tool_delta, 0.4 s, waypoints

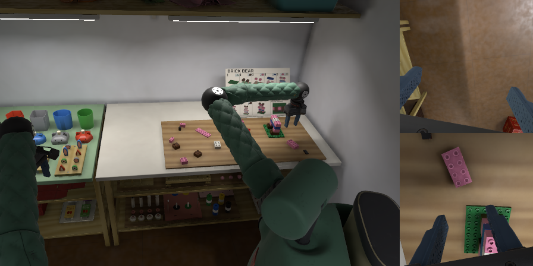R 555 948 1449, 0 100 1, -93 0 -36, 50. L -474 745 713, 0 100 0, -18 0 -98, 110. Base. Camera 1071, 3 58 81, 100 -6 0

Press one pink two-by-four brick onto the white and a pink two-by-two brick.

R549495557500501486500 L500500500500500500500 B500500500
